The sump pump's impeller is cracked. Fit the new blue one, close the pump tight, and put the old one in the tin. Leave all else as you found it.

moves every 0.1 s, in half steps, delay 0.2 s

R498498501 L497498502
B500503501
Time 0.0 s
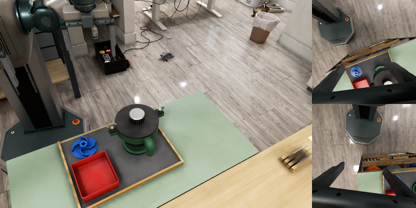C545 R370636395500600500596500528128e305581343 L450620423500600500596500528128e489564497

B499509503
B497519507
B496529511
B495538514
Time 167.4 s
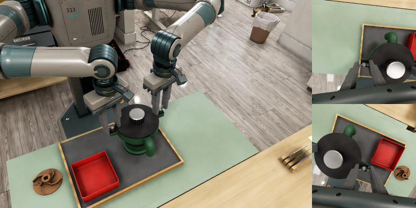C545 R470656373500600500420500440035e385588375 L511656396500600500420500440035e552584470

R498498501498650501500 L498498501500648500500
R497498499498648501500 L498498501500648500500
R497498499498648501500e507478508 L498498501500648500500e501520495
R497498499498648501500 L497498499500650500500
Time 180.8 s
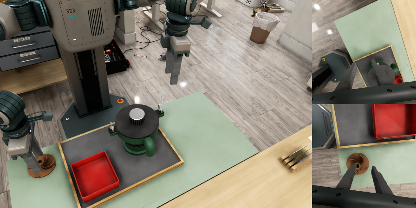C545 R409680352500600500527500404050e328606379 L519630410499600500525500403050e556566487

hold
hold
R492498514
R484498524
R479498531
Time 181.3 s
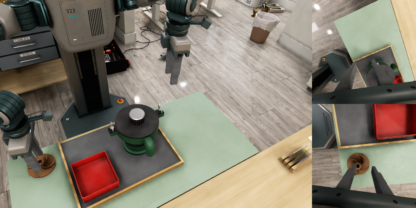C545 R409680352500600500527500404050e328606379 L519630410499600500525500403050e556566487

R481498530
R487498522
R494498513
hold
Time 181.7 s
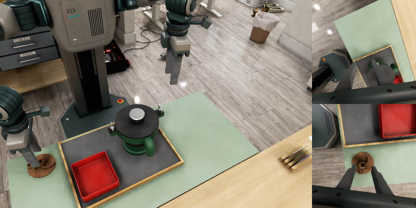C545 R406680356500600500527500404050e325607381 L519630410499600500525500403050e556566487

hold
hold
R499510503
R498526501
R498540501
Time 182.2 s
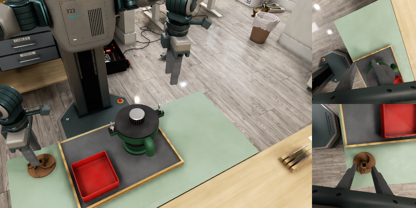C545 R406680357500600500527500404050e324607381 L519630410499600500525500403050e556566487

R500546500
R501542502
R499532503
R500520504
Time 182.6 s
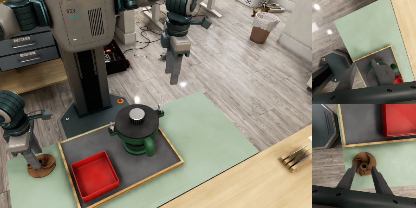C545 R405684357500600500527500404050e324609381 L519630410499600500525500403050e556566487

R500508504500500500467
hold
R501498502
hold
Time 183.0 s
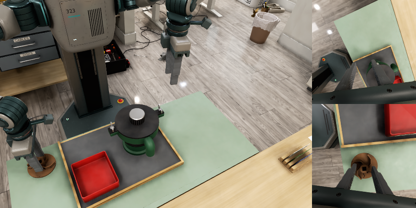C545 R405690357500600500527500404048e324611381 L519630410499600500525500403050e556566487

hold
hold
R499476503
R499450503
R501412502
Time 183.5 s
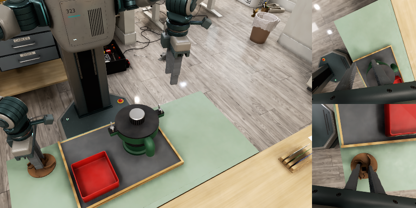C545 R406690357500600500527500404027e324611381 L519630410499600500525500403050e556566487

R509390499e508450498
R544400492
R586428484
R623466476
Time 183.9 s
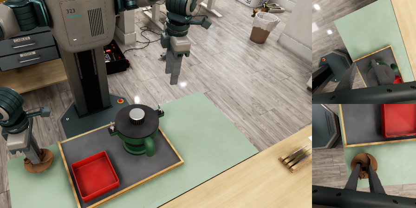C545 R406679357500600500527500404027e324607381 L519630410499600500525500403050e556566487

R643488471
R649502470
R649506470
R643508471
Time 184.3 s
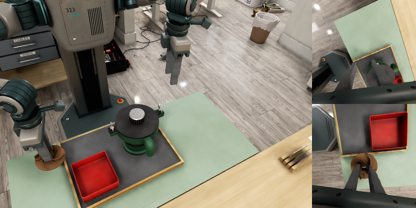C545 R423671353500600501527501404027e341602375 L519630410500600500525500403050e556566487

R631508474
R606508479
R579504484
R546502491
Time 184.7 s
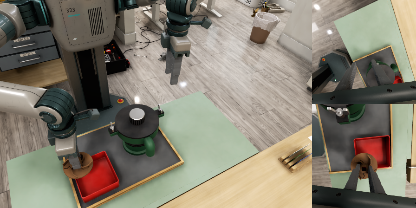C545 R446672348499600501527502404027e365603371 L519630410500600500525500403050e556566487

hold
hold
hold
hold
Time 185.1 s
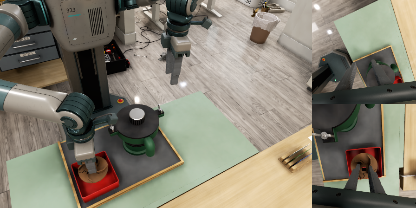C545 R457673346500600501527501404027e375604372 L519630410499600500525500403050e556566487

R501516502
R501536502
R501556502
R500564500e507532500
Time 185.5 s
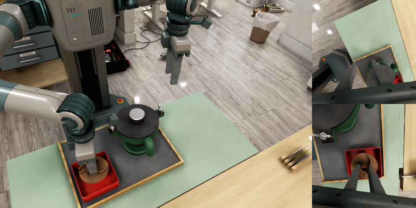C545 R457674346500600500527500404027e375604372 L519630410499600500525500403050e556566487

R498556501e509528499
R499544503e507522500
R499526503
hold
